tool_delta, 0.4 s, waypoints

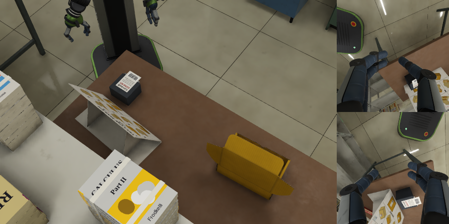R -504 1530 1404, -1 100 0, 82 1 57, 64, tips 0 -41 146, 12 40 147, -12 41 146. L -123 1581 1539, 10 94 -33, 44 -34 -83, 24, tips 0 21 145, 12 -20 147, -12 -20 146. Base. Camera 1730, -3 85 52, 100 3 0

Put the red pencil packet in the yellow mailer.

R501498500500500500501t500500500i500500500m500500500 L498499499500500500501t500500500i500500500m500500500 B522390577
